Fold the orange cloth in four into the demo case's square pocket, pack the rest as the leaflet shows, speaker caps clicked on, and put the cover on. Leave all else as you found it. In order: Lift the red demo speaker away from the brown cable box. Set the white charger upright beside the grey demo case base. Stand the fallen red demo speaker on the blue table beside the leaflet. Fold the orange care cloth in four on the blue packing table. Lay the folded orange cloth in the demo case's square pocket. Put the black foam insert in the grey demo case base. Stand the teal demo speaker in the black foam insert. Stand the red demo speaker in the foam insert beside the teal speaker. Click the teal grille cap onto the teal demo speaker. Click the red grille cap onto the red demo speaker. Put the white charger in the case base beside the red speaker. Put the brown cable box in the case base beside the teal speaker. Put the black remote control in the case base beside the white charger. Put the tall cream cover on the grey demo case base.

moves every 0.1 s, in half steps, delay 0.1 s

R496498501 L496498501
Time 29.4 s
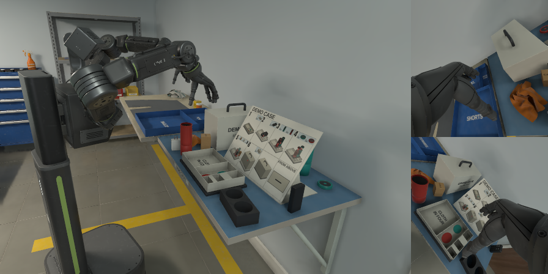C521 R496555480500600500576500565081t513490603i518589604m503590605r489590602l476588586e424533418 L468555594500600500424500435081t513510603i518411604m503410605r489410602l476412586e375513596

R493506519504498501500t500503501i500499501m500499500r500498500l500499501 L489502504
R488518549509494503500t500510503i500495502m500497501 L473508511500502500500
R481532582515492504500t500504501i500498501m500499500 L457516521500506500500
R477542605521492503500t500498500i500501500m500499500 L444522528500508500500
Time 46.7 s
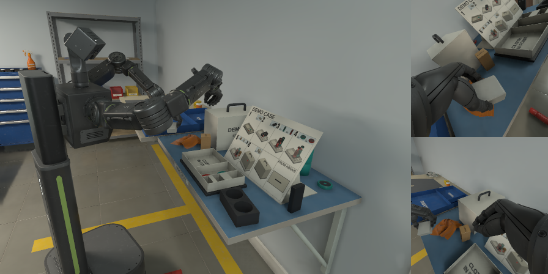C521 R501564523462583542564491576000t512538603i519544606m503544605r490542602l477544592e460556431 L459610574504598483400505507044t512495605i519439606m505438605r492465548l482466544e376535618

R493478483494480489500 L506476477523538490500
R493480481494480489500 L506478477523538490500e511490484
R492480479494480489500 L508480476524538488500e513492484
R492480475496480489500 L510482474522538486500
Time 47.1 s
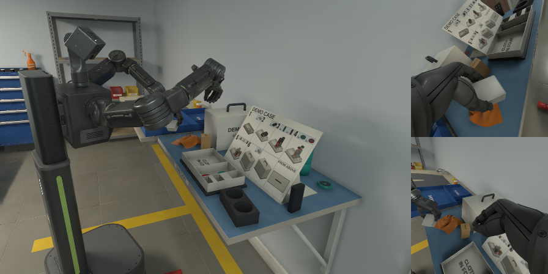C521 R501560520463587533553490584000t512538603i519544606m503544605r490542602l477544592e460552432 L461606570507600498406508533044t513495605i519439606m505438605r492465548l482466544e378532614

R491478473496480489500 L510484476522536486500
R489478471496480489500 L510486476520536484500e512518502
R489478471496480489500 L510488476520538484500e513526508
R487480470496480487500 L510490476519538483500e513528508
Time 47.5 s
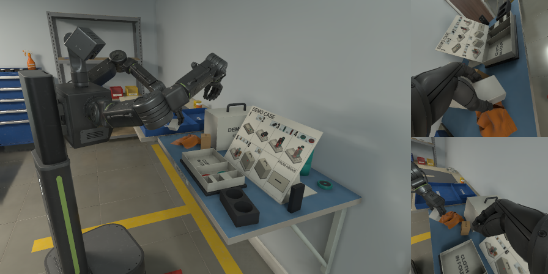C521 R500557515466590528543488590000t512538603i519544606m503544605r490542602l477544592e460551432 L463604567515599507415509552044t513495605i519439606m505438605r492465548l482466544e379532614

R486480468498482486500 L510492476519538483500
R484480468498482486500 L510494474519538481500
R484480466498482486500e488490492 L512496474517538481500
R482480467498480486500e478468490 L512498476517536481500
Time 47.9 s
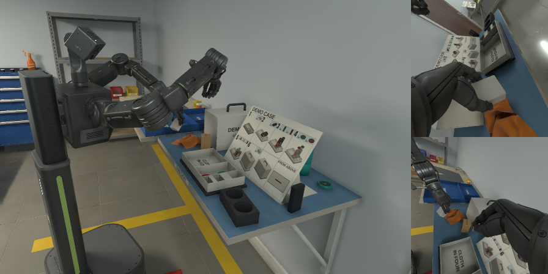C521 R498554509471593523530486594000t512538603i519544606m503544605r490542602l477544592e459552431 L467603562529595514433510573044t513495605i519439606m505438605r492465548l482466544e382537615

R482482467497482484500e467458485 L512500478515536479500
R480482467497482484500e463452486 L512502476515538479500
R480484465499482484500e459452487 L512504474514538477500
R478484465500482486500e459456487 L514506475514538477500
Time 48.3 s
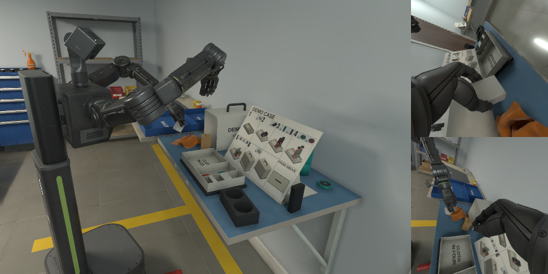C521 R496551503477596519518485597000t512538603i519544606m503544605r490542602l477544592e453545428 L470603558544589515452509587044t513495605i519439606m505438605r492465548l482466544e385541615

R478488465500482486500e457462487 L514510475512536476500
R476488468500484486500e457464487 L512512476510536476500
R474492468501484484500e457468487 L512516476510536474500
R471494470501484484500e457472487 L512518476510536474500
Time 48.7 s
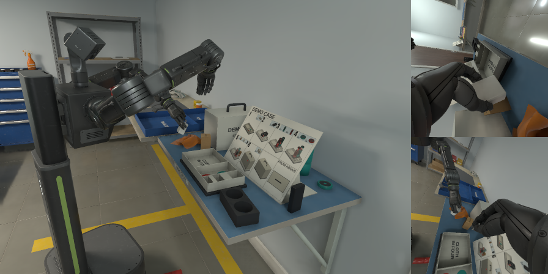C521 R493549497484597518507483598000t512538603i519544606m503544605r490542602l477544592e445539426 L473605553558581510474508596044t513495605i519439606m505438605r492465548l482466544e387548616

R469498471501482484500e459482485 L512522476508536474500
R467502471502482486500e461488484 L510526476506538473500
R465508471502482486500e464500480 L510532478506538473500
R463516472504484485500e465512475 L510536478503538471500
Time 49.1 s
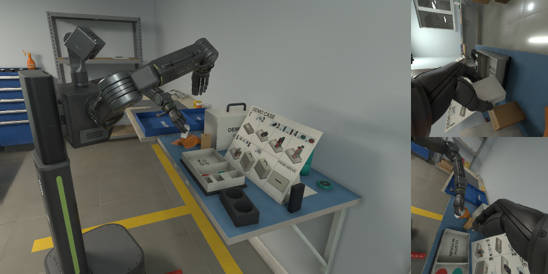C521 R489550492491598518496481598000t512538603i519544606m503544605r490542602l477544592e439536423 L476608549570572500494506600044t513495605i519439606m505438605r492465548l482466544e389558617

R461526474502486488500e463522472 L508542478503536471500
R459536474502490489500e460526470 L507548479501536471500
R463542476e461522474 L505558483499536472500
R470542479 L504564487496536474500
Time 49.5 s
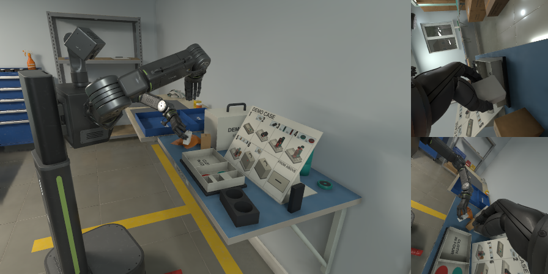C521 R482556487497598520487480597000t512538603i519544606m503544605r490542602l477544592e431540417 L479617545580558483519503598044t513495605i519439606m505438605r492465548l482466544e389584617

R479534483 L501568492496528478500t501467494r500499499l500499499
R486526488 L499562496495520485500
R491516493 L498540498
R495506497500500498500 L498520500499504496500
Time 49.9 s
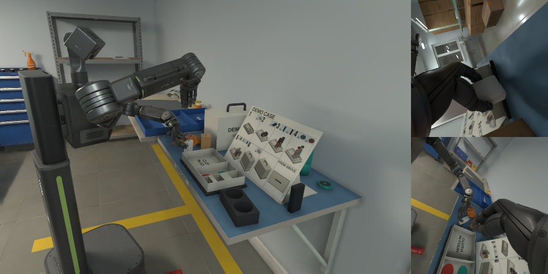C521 R480561484497598520487480597000t512538603i519544606m503544605r490542602l477544592e427542415 L479627543582550471532503595044t512495605i519439606m505438605r492465547l482465543e387599613

L496504501
hold
R496498501
hold
hold
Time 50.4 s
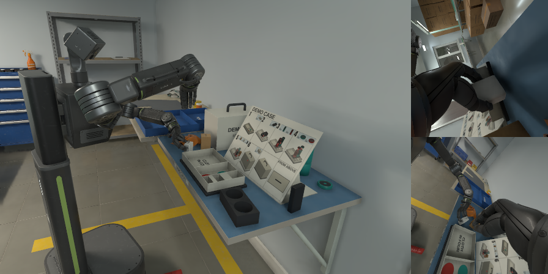C521 R480561484498598520487480597000t512538603i519544606m503544605r490542602l477544592e427542415 L479628543582549470533502594044t512495605i519439606m505438605r492464547l482465543e387601612

hold
R494498501
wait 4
L498502500500500498500
L496508501499500496500
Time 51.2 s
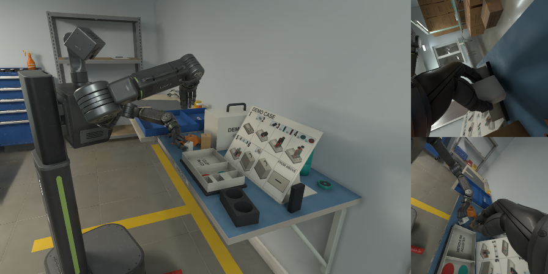C521 R479561484498598520487480597000t512538603i519544606m503544605r490542602l477544592e426542415 L479628543582549470533502594044t512495605i519439606m505438605r492464547l482465543e387601612

L496512501
L496512501499500496500
L498510500
L498508500
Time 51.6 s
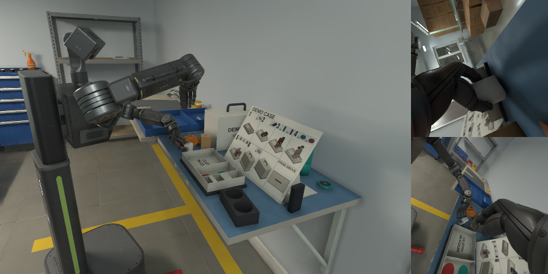C521 R479561484498598520487480597000t512538603i519544606m503544605r490542602l477544592e426542415 L479630544583547470533502594044t512495605i519439606m505438605r492464547l482465543e386604611

L498510500
L496510501
hold
L498498500
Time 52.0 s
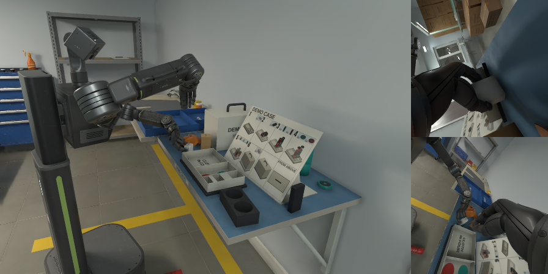C521 R479561484498598520487480597000t512538603i519544606m503544605r490542602l477544592e427542415 L479631543583547470533502594044t511495605i519439606m505438605r492464547l482465543e385605611

L498496500
Lt505466494r499499500
hold
hold
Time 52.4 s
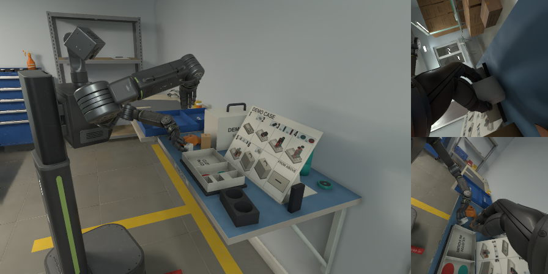C521 R479561484498598520487480597000t512538603i519544606m503544605r490542602l477544592e427542415 L479631543583547470533502594044t512495605i519439606m505438605r491464547l482465543e386605611

hold
Lt501483499i500509498m500508498
Lt499500500i500501500m500501500
Lt500501500i500499500m500499500
Lt500501500i499498500m500498500
Lt500501500i500498500m500498500
Lt500502500i500497500m500497500
Lt501507500i500488500m500488500r500502502l500500502
Lt501510500i500483500m500484500r500501503l500501503
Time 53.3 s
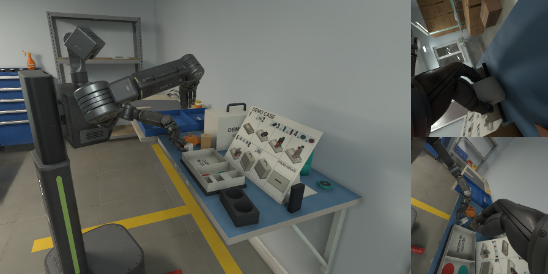C521 R479561484498598520487480597000t512538603i519544606m503544605r490542602l477544592e427542415 L479631544583547470533502594056t512501605i519432606m505432606r491464548l482465543e386605611

Lt501506500r500502505l501502505
Lt501500500r500500504
Lt500496500r500500502l500500503
Lt500496500r500500502l500500501
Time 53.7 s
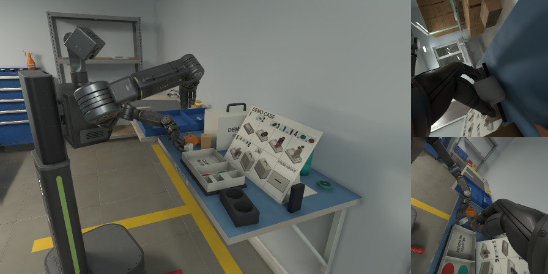C521 R479561484498598520487480597000t512538603i519544606m503544605r490542602l477544592e426542415 L479631543583547470533502594074t513506605i519419606m505419606r491466552l482467548e386605611

Ll500500501
Lr500500502l501500501
hold
Lr500500501
L498482500l500500501
L498456500r500501501
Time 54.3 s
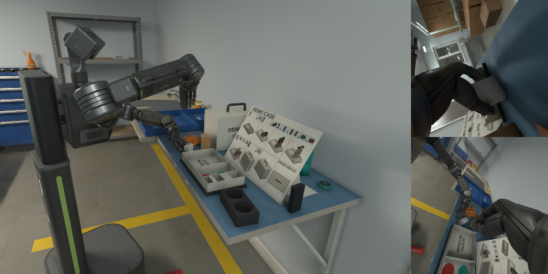C521 R479561484498598520487480597000t512538603i519544606m503544605r490542602l477544592e426542415 L479631543583547470533502594071t513503604i519419606m505419606r491466555l482467550e386604611

L498432500
L496422499
L496436499e511456514
L498460498e508468509
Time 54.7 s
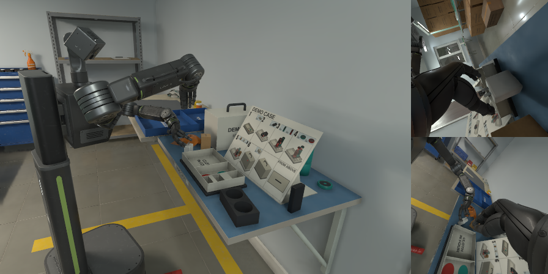C521 R479561484498598520487480597000t512538603i519544606m503544605r490542602l477544592e426542415 L479620543583547470533502594071t513503604i519419606m505419606r491466556l482467550e387599613

L498484500i501500500e505484503
Le502500498
hold
hold
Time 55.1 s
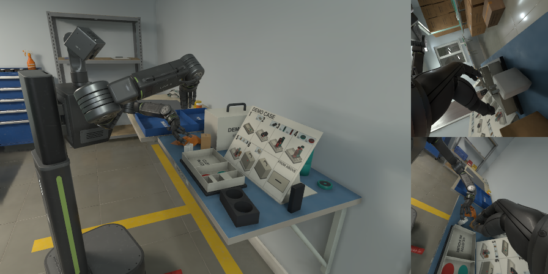C521 R479561484498598520487480597000t512538603i519544606m503544605r490542602l477544592e426542415 L479617543583547470533502594071t513503604i520419606m505419606r491466556l482467550e387595615

hold
R496504501t500498501i500502501m500504501r499504501l499503501 L493468505500498502500
R496508503500500498500t500480503i501518503m499516503r499519504l496517502 L484436513501496504500
R494514503t500459502i501536501m500533503r498538502l498535497 L465410534500494510500
R494516503499498496500t501457498i500535499m501534500r500539499l501536494 L446408552497490517500e463428557
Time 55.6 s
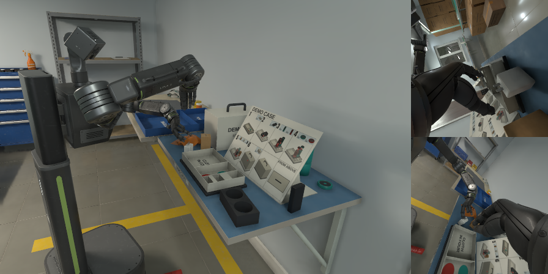C521 R479562484498598520487480597015t511527606i520554608m502554608r488554605l474555594e426542414 L478611545583548471532502595071t513503604i520419606m505419606r491466556l482467550e386590618

R495520505i498527495r502525497 L431414573493488521500e444432564
R495522505499498496500t501488497i498513497m501515497r502513497 L425424582492488522500e431446562
R495526505499498496500l501504498 L420436591490488522500e415462561
R495528505497496494500 L418448593488488522500e412472553
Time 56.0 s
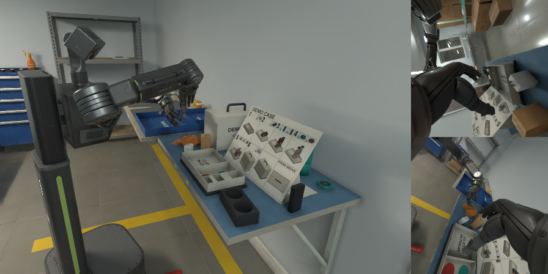C521 R479566485500598520485481597081t513491604i518587605m504585606r490587603l476585587e426544414 L466597557578557475524509597071t513503604i520419606m505419606r491466556l482467550e374580629

R495530505497496494500t500499500 L415460596488484524500e399476552
R495528507497496494500 L415468598488480524500e396484544
R493530507499498494500 L411476600486474525500e383482540
R495528507499498492500 L411484598486470525500
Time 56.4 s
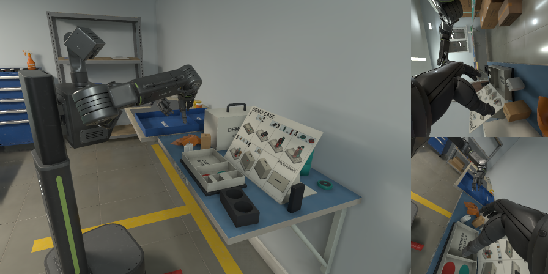C521 R479571486502598518482482597081t513490604i518588604m504588606r490589603l477587586e425545413 L451590573573565478512519597071t513503604i520419606m505419606r491466556l482467550e356576637

R495530505499496492500 L412490594486466523500
R495528505499496492500 L417492585488464522500
R495530505499496492500 L422496578490462522500e388476507
R495530505497496492500e498498498 L425496572490462522500
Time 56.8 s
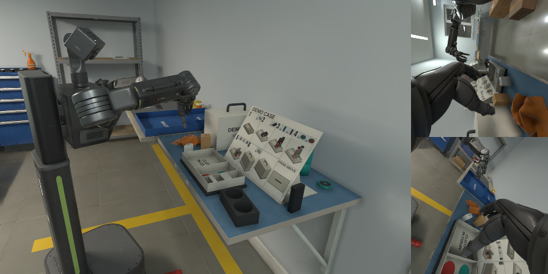C521 R478576487506598518480484597081t513490604i518588604m504588606r490589603l477587586e425546413 L438589587568572485493526596071t513503604i520419606m505419606r491466556l482467550e340574640

R495530505497496492500e498496498 L430498565490460522500
R493530505499496492500 L433496558489460520500
R495530505499496492500 L436498553491460520500
R495530505499496492500 L437494549491460520500
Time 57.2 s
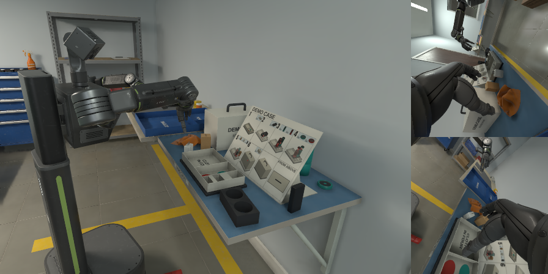C521 R478582488510598517477486596081t513490604i518588604m504588606r490589603l477587586e424546413 L425589599560580496467530589071t513503604i520419606m505419606r491466556l482467550e322569638

R497528505499496492500 L439492545491460520500
R495530505499496492500 L438490541491460520500
R495530505499498492500 L440490539491460518500
R495530505499498492500 L439488537489460518500
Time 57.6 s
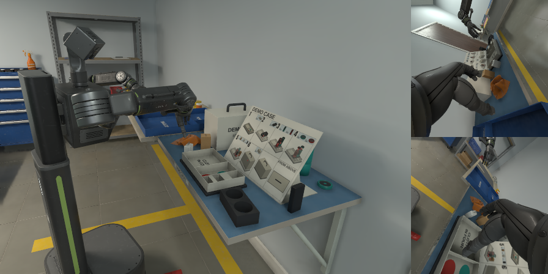C521 R478588489514598516474488596081t513490604i518588604m504588606r490589603l477587586e424547412 L413588608549587505440529575071t513503604i520419606m505419606r491466556l482467550e305568633

R495530505499498492500 L441484534489460518500
R495530505499496494500 L439482533489460518500
R495530505499496494500 L438480531489462518500
R497528505499498494500 L436478529487462516500
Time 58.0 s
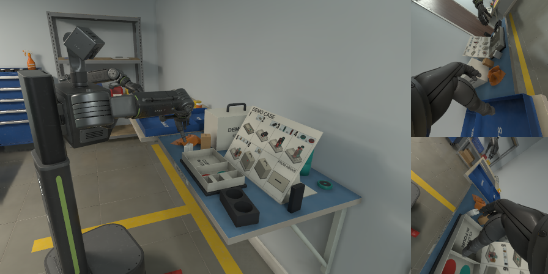C521 R477593490518597516472489595081t513490604i518588604m504588606r490589603l477587586e424547412 L403586613540591509423527558071t513503604i520419606m505419606r491466556l482467550e298567629

R496526503499498494500 L436474529485460517500
R496524503 L434472527485460517500
R496522503499498496500 L430468530484460515500
R496520503 L424468531484462515500
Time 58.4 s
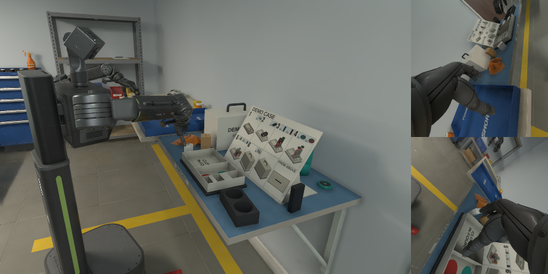C521 R477598491521597516470491595081t513490604i518588604m504588606r490589603l477587586e425548412 L390581619527596509408523533071t513503604i520419606m505419606r491466556l482467550e287568622

R496518503 L417466536482462513500
R496514503500498498500 L411468539482462511500
R498512502 L418476542483468507500e456516459
R498510500e500494502 L430486540487476504500e465518463
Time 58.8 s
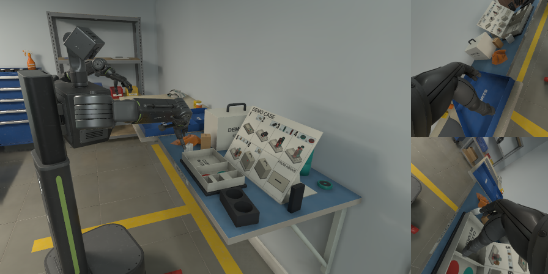C521 R476601491522596516470491595081t513490604i518588604m504588606r490589603l477587586e425549412 L376576625519598504402518509071t513503604i520419606m505419606r491466556l482467550e279570614

R500506500500500498500 L456494528492486501500
R500502500
L495500505
hold
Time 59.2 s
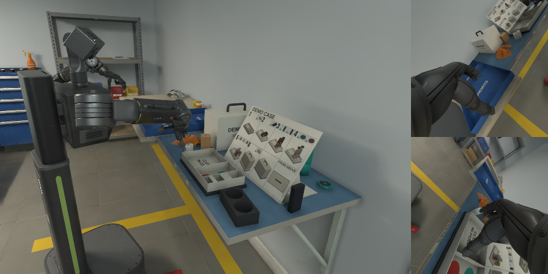C521 R476602491523596516469492595081t513490604i518588604m504588606r490589603l477587586e425548412 L368574629518598500402518499071t513503604i520419606m505419606r491466556l482467550e276572611

hold
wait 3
R502500498
hold
hold
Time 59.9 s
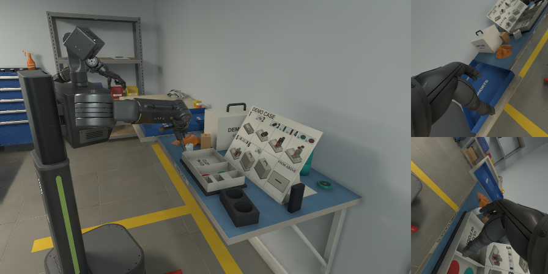C521 R477602491523596516469492595081t513490604i518588604m504588606r490589603l477587586e425548412 L368575629518598501402518499071t513503604i520419606m505419606r491466556l482467550e276572611

R500500500
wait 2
B497503500
B490512499
B480525497
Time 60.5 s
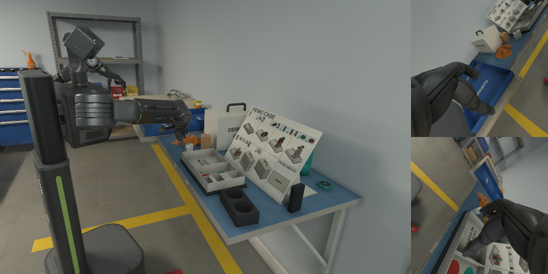C521 R476603491522596516469492595081t513490604i518588604m504588606r490589603l477587586e423548412 L368575629517598501402517499071t513503604i520419606m505419606r491466556l482467550e274572612

B471537496
B467542496
B467542496
B471536496
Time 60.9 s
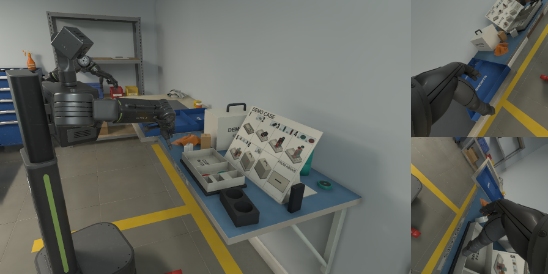C521 R456602494523596515470492595081t513490604i518588604m504588606r490589603l477587586e402548416 L349574633518598500402518500071t513503604i520419606m505419606r491466556l482467550e255572617

B480525497
B491512499
hold
hold
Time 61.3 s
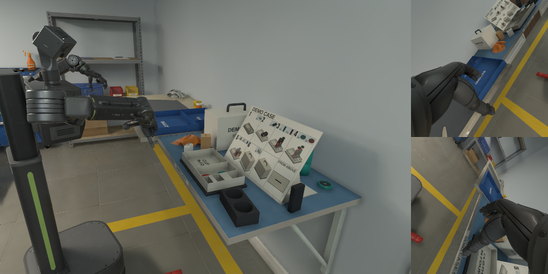C521 R444602495524596515471492595081t513490604i518588604m504588606r490589603l477587586e392548417 L338574635518598500402518501071t513503604i520419606m505419606r491466556l482467550e247572619

hold
hold
hold
hold
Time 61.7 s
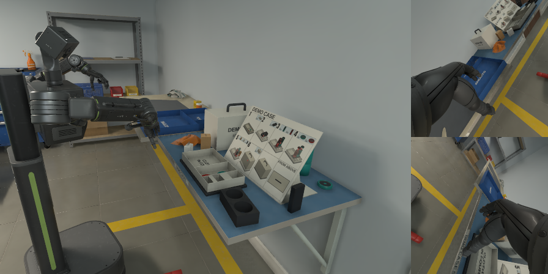C521 R446602495523596515471492595081t513490604i518588604m504588606r490589603l477587586e393548417 L340575635518598500402518501071t513503604i520419606m505419606r491466556l482467550e248572619

hold
hold
hold
R498504500 L498504500
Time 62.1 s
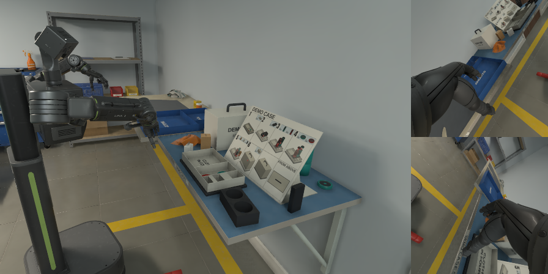C521 R446602495523596515471492595081t513490604i518588604m504588606r490589603l477587586e393548417 L340575635518598500402518501071t513503604i520419606m505419606r491466556l482467550e247572619

R498512500e500512500 L498512500e500512500
R500520500e500522500 L500522500e500522500
R500528498e500532500 L500528498e502532502
R500536498e500538500 L500534498e500538502
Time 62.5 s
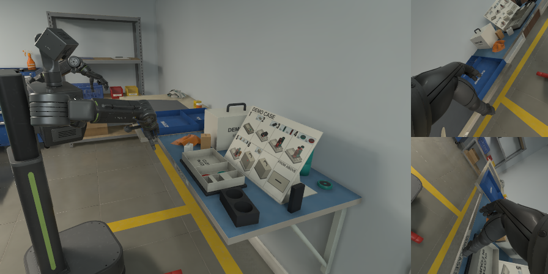C521 R446605495523596515471492595081t513490604i518588604m504588606r490589603l477587586e393551417 L340578635518598500402518501071t513503604i520419606m505419606r491466556l482467550e247575619

R500544498e500544500 L500542498e500544500
R500552500e500550500 L498552500e498548498
R500556500e500554500 L498558500e498554498
R498564500e502556500 L498564500e497556496
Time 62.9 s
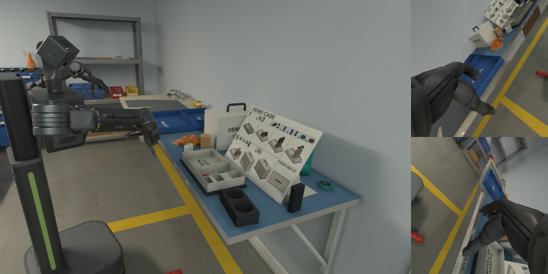C521 R446613495523596515471492595081t513490604i518588604m504588606r490589603l477587586e393557417 L340585635518598500402518501071t513503604i520419606m505419606r491466556l482467550e247580619

R498558500e502554500 L500560500e497554496
R500552500e500550500 L500552500e500550498
R500552498e500552500 L500552498e500550500
R500552498e500552500 L500552498e500552500
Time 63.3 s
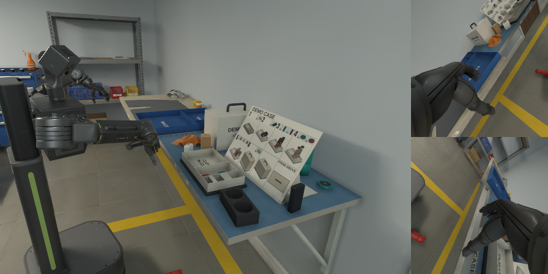C521 R446624495523596515471492595081t513490604i518588604m504588606r490589603l477587586e393568417 L340596635518598500402518501071t513503604i520419606m505419606r491466556l482467550e247592618

R500550500e500550500 L500548500e500550500
R500548500e500550500 L500548500e500550502
R500550500e500550500 L500550500e500552500
R498550498e500552500 L500550498e500552500
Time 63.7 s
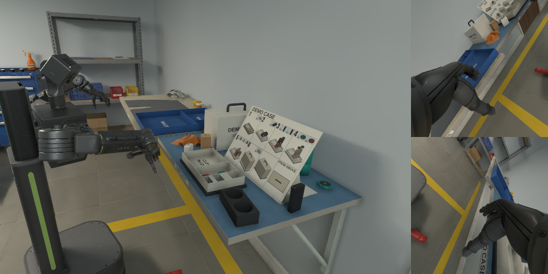C521 R446633495523596515471492595081t513490604i518588604m504588606r490589603l477587586e393577417 L340605635518598500402518501071t513503604i520419606m505419606r491466556l482467550e247601618

R498550500e500548500 L498548498e500550500
R498548500e500548500 L498548500e500548500
R500548500e500548500 L498548500e500548500
R500548498e500550500 L500548500e500548500
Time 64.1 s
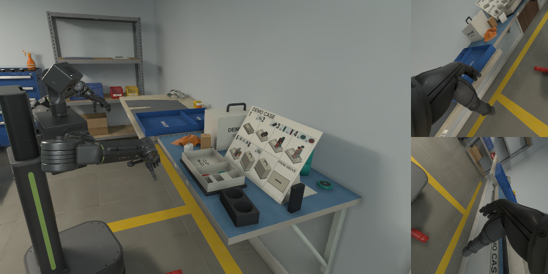C521 R445642496523596515471492595081t513490604i518588604m504588606r490589603l477587586e393586417 L340614635518598500402518501071t513503604i520419606m505419606r491466556l482467550e247609618

R500548498e500548500 L500548500e500548500
R500544500e500546500 L500544500e500546502
R500544500e500546500 L500546500e500548500
R500546500e500548500 L500546498e500548500
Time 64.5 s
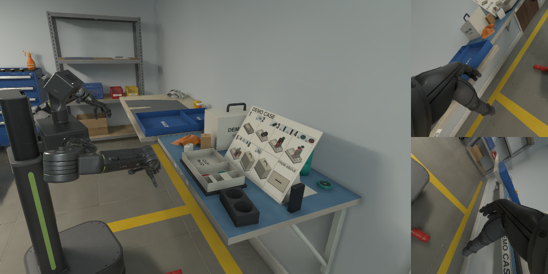C521 R446650495523596515471492595081t513490604i518588604m504588606r490589603l477587586e393594417 L340622635518598500402518501071t513503604i520419606m505419606r491466556l482467550e247618618

R500548500e500550500 L500548498e500548500
R500550500e500550500 L500548498e500550500
R500548500e498550500 L500548500e500550500
R498552498e498552500 L498552500e500554500
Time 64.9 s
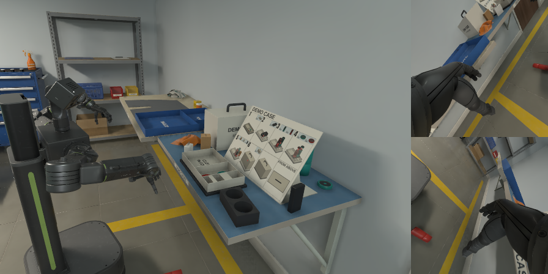C521 R446658496523596515471492595081t513490604i518588604m504588606r490589603l477587586e393603417 L340631635518598500402518501071t513503604i520419606m505419606r491466556l482467550e247626618

R498554498e500554500 L498556500e500554500
R498550500e500552500 L498550500e500552500
R500550500e500552500 L500550500e500550500
R500550500e500552500 L500550500e500552502
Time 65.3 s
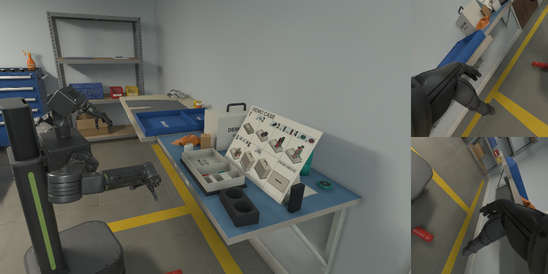C521 R445667496523596515471492595081t513490604i518588604m504588606r490589603l477587586e393612417 L340640635518598500402518501071t513503604i520419606m505419606r491466556l482467550e247635618

R500554498e500552500 L500554500e500554500
R500550500e500550500 L500550498e500552500
R500552500e500552500 L500552498e500552500
R500550500e500554500 L500550498e500554500
